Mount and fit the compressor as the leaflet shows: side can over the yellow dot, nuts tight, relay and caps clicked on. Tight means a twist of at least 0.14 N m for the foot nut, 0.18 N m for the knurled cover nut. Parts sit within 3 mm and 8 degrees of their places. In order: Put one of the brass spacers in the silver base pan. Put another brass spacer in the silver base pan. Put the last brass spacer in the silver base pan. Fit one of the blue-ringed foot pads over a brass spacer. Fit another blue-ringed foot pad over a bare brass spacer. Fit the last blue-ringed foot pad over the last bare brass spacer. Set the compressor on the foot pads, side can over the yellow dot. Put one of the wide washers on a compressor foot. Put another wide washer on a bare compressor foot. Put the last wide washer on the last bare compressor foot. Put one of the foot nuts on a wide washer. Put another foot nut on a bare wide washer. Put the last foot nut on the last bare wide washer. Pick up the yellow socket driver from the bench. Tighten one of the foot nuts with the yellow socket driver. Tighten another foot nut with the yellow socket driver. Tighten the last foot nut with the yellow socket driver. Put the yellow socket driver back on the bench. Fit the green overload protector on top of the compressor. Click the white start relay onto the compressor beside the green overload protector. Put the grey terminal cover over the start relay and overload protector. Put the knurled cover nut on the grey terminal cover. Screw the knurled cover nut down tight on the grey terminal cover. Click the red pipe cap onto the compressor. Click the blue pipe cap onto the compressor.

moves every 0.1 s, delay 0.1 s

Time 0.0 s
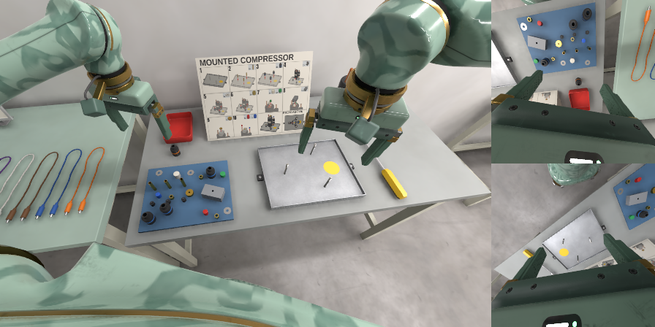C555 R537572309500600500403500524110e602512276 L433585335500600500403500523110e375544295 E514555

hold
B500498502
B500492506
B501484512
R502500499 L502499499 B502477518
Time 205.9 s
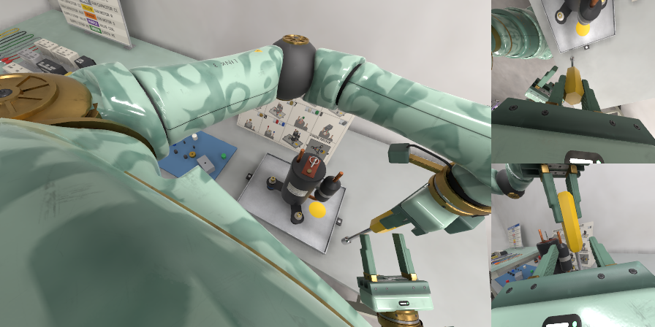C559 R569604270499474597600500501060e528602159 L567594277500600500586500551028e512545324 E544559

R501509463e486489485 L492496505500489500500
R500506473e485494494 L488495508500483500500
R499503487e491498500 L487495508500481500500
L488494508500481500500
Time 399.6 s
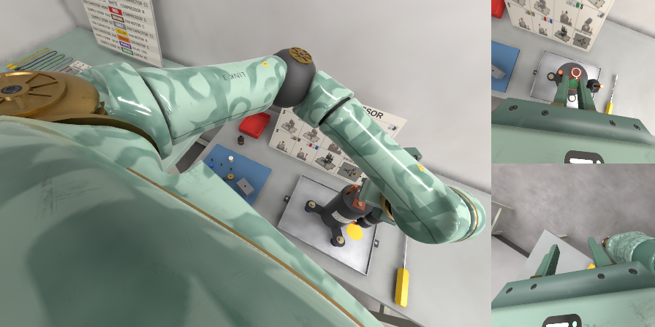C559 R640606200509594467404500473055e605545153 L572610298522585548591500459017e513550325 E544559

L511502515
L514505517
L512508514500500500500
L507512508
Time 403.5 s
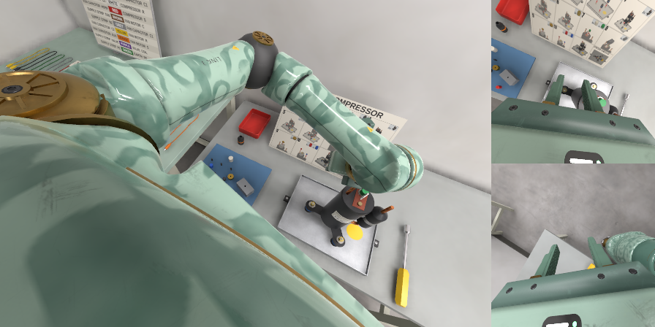C559 R640606200509594467404500473055e605545153 L557613319515585551596500473034e497551339 E544559

L456526527500490500500
L456527527500490501500
L456527526500490501500
L456528525501489500500
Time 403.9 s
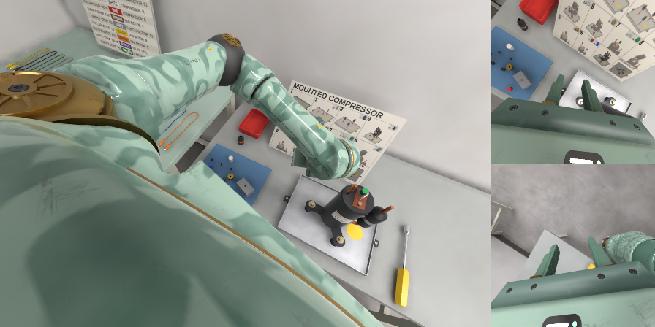C559 R640606200509594467404500473055e605545153 L539624331507585552599500487034e482555347 E544559

L457528524500489500500
L457528524500489501500
L457528525500490501500
L457528525500490500500
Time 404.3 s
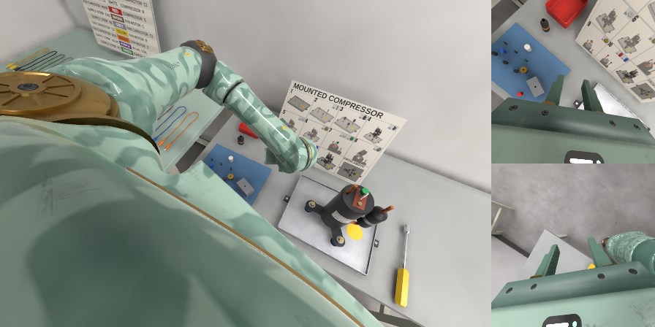C559 R640606200509594467404500473055e605545153 L520636342498585553600500502034e466559350 E544559

L456527525500490500500
L456527525500490500500
L456527525500490500500
L457526526500490500500
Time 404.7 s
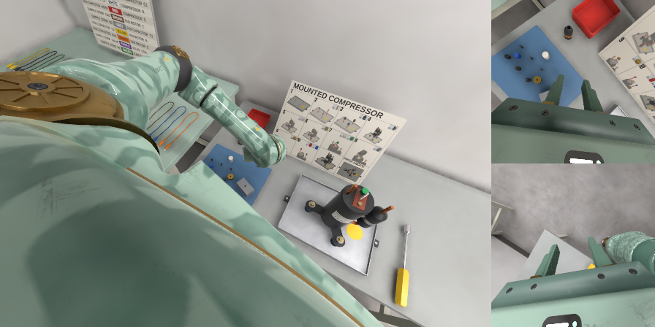C559 R640606200509594467404500473055e605545153 L502648352491585552599501517034e452562350 E544559

L458527526500490500500
L460529524500491500500
L466529520500492500500
L475527515500495500500
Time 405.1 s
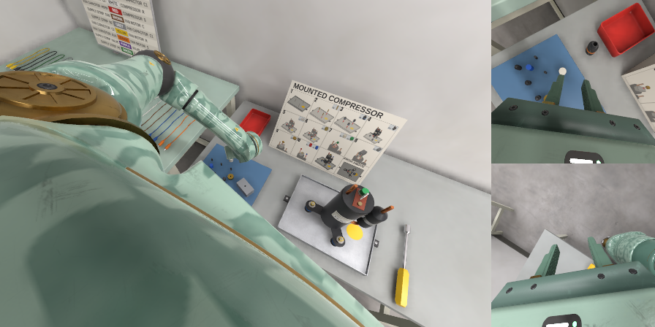C559 R640606200509594467404500473055e605545153 L484660363483585550595501531034e442564349 E544559

L486519508500497499500e502505498
L495508503e503502499
hold
hold
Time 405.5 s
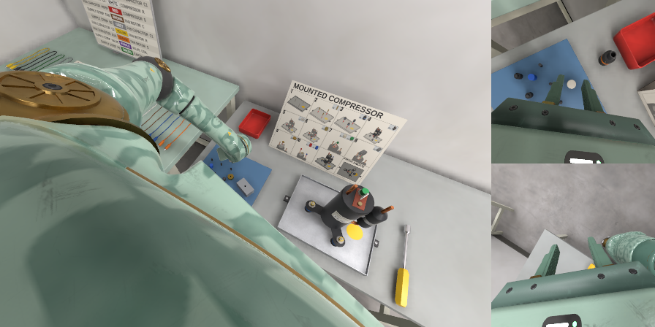C559 R640606200509594467404500473055e605545153 L477669367481585549593500536034e442566347 E544559

L500500499
L500505500500500500496
L500515500
L501521500501500500500
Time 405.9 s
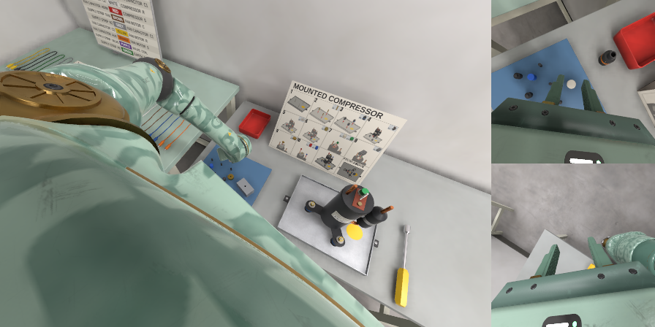C559 R640607200509594467404500473055e605545153 L477669367481585549593500536030e442567347 E544559

L500521500
L500516499
L500511499
L500507499
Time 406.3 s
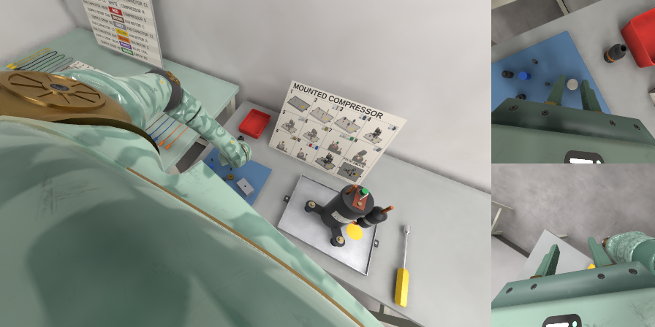C559 R640607200509594467404500473055e605545153 L477677368481585550593500536030e446572345 E544559

hold
L500500500
L500499500500500500470
hold
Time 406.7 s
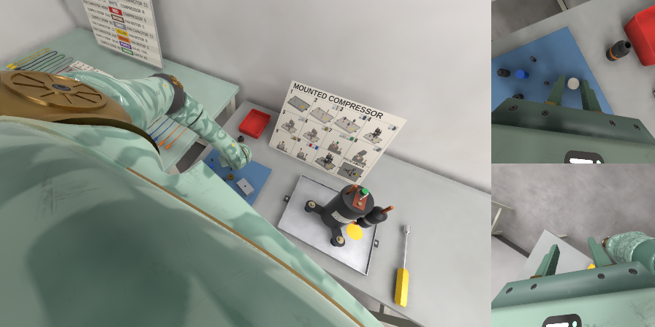C559 R640606200509594467404500473055e605545153 L477680367481585550593500536030e447574344 E544559

hold
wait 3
L499497500
L499486500
L500473500
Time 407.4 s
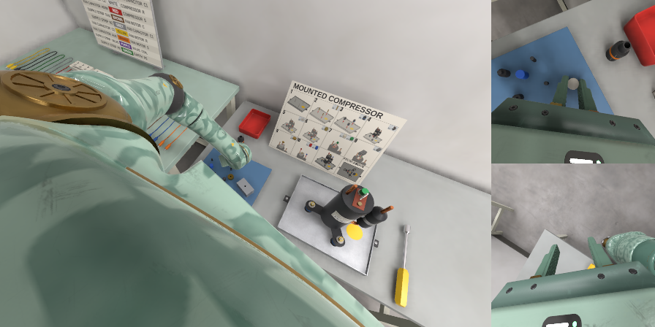C559 R640607200509594467404500473055e605545153 L477679367481585550593500536019e446573344 E544559

L500468500
L499471500
L499483500
hold
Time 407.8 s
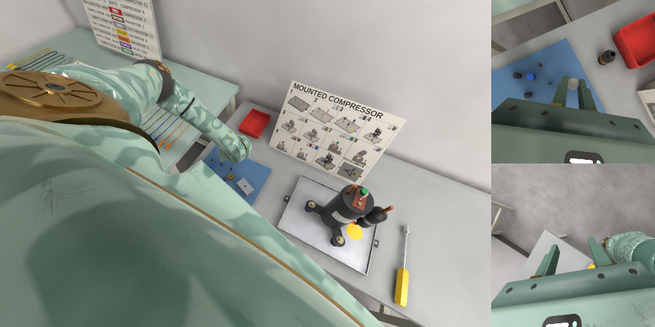C559 R640607200509594467404500473055e605545153 L477668367481585550593500536019e441566347 E544559

L500499500
hold
L501498499
L508489493500503500500e503494504
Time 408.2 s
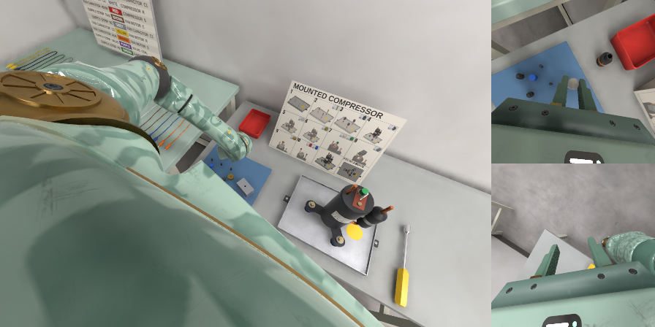C559 R640607200509594467404500473055e605545153 L477666367481585550593500536019e440566347 E544559

L516479485500505500500
L526473477500508500500
L534472471500510500500
L538472468500512501500
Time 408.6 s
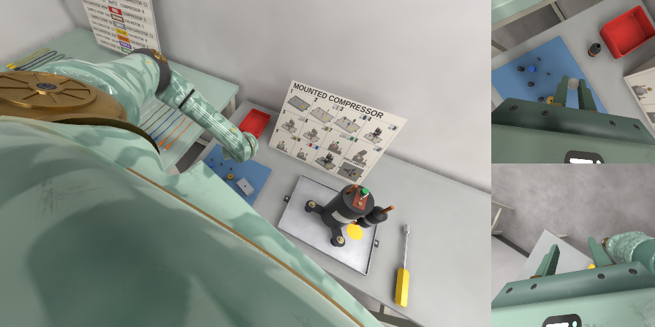C559 R640606200509594467404500473055e605545153 L486657360486585551596500528019e441563349 E544559

L539474467500512501500
L540475467500512500500
L540475467500512500500e531499501
L539476466499512500500
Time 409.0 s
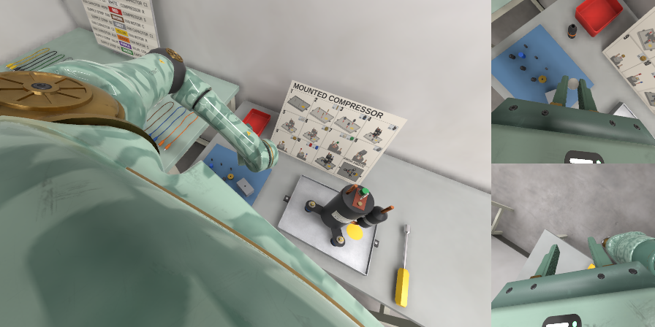C559 R640606200509594467404500473055e605545153 L502646347494585553599500511019e450563350 E544559

L540475466499513500500
L539475466499513500500
L539475466499512500500
L539476466499512500500
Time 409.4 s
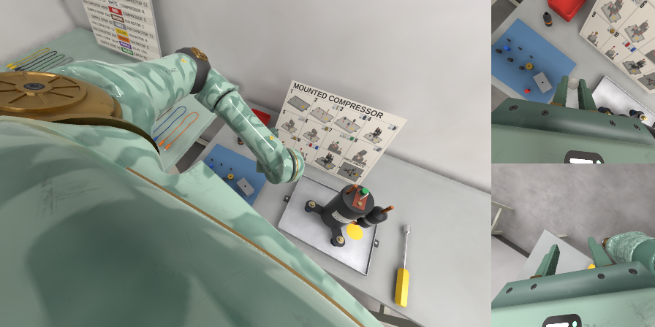C559 R640606200509594467404500473055e605545153 L519636332504586552600500492019e464562349 E544559

L539475467499512500500
L539475466499512500500
L539475466500512500500
L540475466500513500500
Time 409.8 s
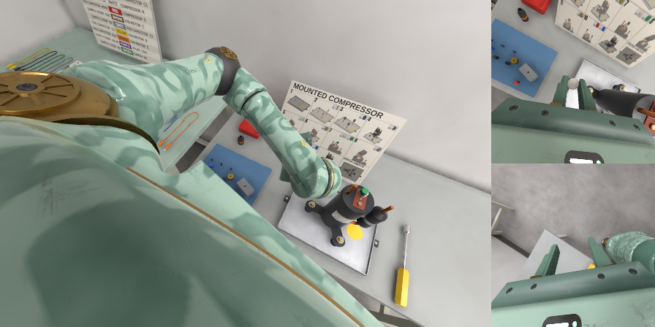C559 R640606200509594467404500473055e605545153 L535625318512586549597500475019e481560345 E544559

L539475466500513500500
L539475467501512499500
L539476467501512499500
L539477466501512499500
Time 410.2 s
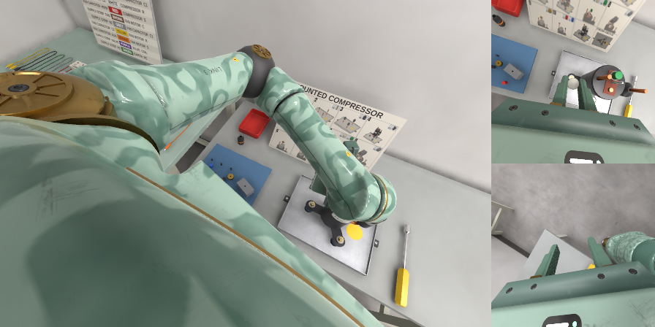C559 R640606200509594467404500473055e605545153 L550616306520586547592500460019e498555337 E544559

L538481467501512499500
L529495475500509499500
L518507486500506499500
L508508495
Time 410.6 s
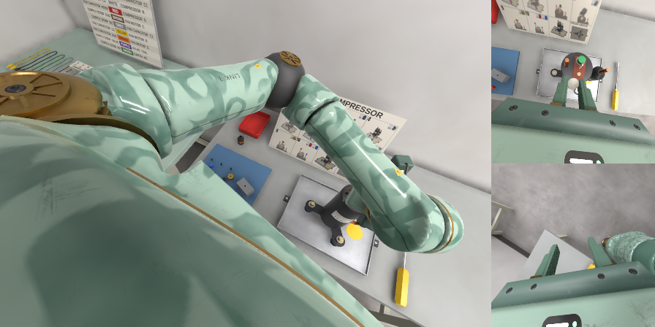C559 R640606200509594467404500473055e605545153 L566610292528585544584501445019e509553328 E544559

L502504499
hold
hold
hold
hold
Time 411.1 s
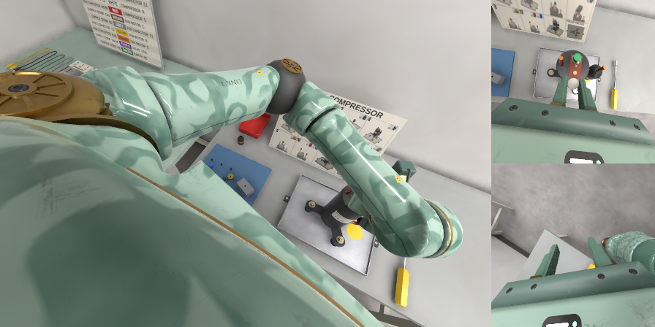C559 R640606200509594467404500473055e605545153 L568612291529585544583500444019e510555326 E544559

hold
L499500501
hold
L499500500
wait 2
L507500507
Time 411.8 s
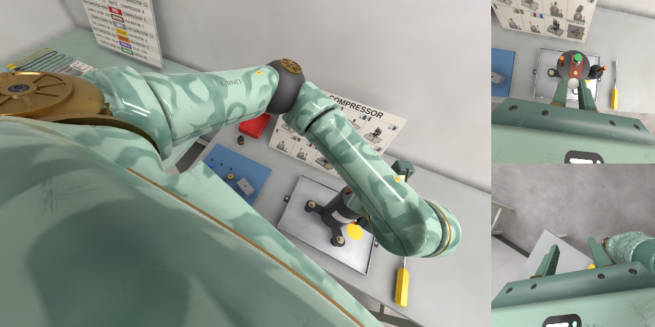C559 R640606200509594467404500473055e605545153 L568612291529585544583500444019e510555326 E544559

L515502514
L515508513
L510513509
L504517504
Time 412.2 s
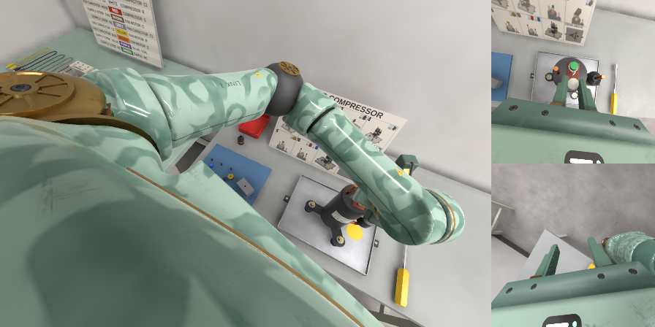C559 R640606200509594467404500473055e605545153 L572614296529585544583501444019e509556326 E544559

L501517501
L500512499
L499506500
L499503500
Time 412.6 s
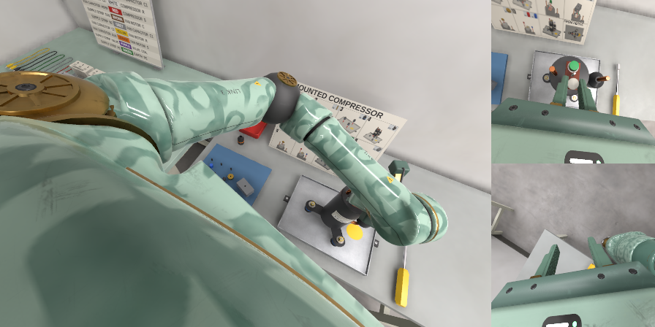C559 R640606200509594467404500473055e605545153 L573620297529585544583500444019e509560324 E544559

L499502500
L500503500
L500504500
hold
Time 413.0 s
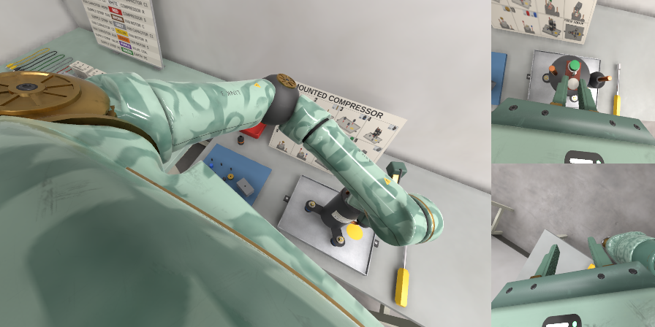C559 R640606200509594467404500473055e605545153 L573622297529585544583500444019e508561324 E544559

L499502499
hold
hold
L499504500
L499507500
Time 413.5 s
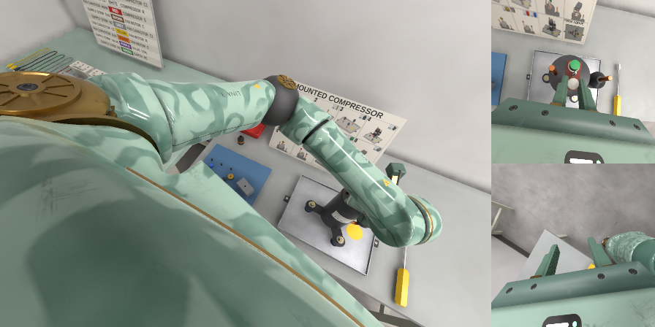C559 R640606200509594467404500473055e605545153 L573622297530585544583500444019e508561324 E544559

L499509500
L499511500
hold
hold
